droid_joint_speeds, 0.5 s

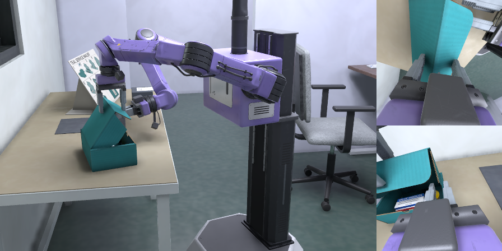R joints 117 31 45 135 -134 -109 165, 515 -118 122, 98 -4 -20, -5 -100 -3, 22. L joints 115 6 74 65 -27 -109 -2, 554 -7 182, 1 0 -100, -100 2 -1, 69. Torso joints 588. Base. Camera 855 1446 585, -36 -88 -31, -92 38 -2

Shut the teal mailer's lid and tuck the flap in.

[0.42, 0.67, 0.01, 0.06, 0.33, 1.02, -1.10, 0.77, 0.05, 0.19, -0.06, 0.53, -0.54, 0.48, 0.09, 0.42, -0.001, 0.000, 0.000, 0.000]
